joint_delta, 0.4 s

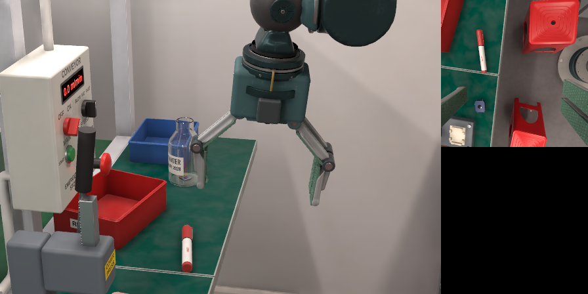R joints -10 9 131 -5 86 -86, 652 85 164, 8 -7 -99, -99 -11 -8, 164. Torso joints 40. Camera 546 1120 676, 15 -91 -39, -99 -16 1

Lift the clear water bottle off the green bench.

R500497494500500500500 T487
